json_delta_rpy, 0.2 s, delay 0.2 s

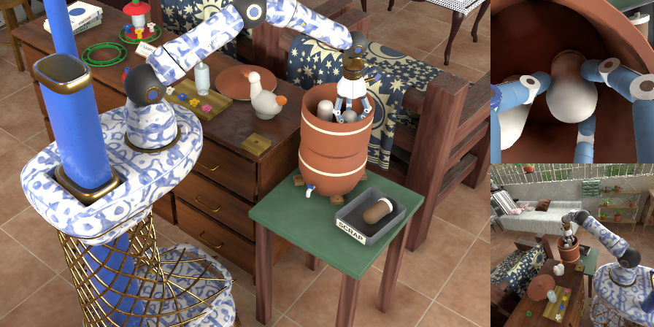R 578 -314 290, 1 -5 -100, -77 -63 2, 47, tips 0 -32 146, 31 0 145, -16 28 144. Base. Camera -713 -1103 1412, 54 52 -66, 68 -73 -1

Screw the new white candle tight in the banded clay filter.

{"arm": {"position": {"x": 0.4, "y": 0.0, "z": 11.3}, "rotation": {"roll": 0.0, "pitch": -0.1, "yaw": 0.5}, "grip": 0.41, "thumb": {"thumb_x": 0.0, "thumb_y": -2.8, "thumb_z": 0.1}, "index": {"index_x": 0.8, "index_y": 9.5, "index_z": 1.1}, "middle": {"middle_x": -4.7, "middle_y": -6.2, "middle_z": 1.2}}}
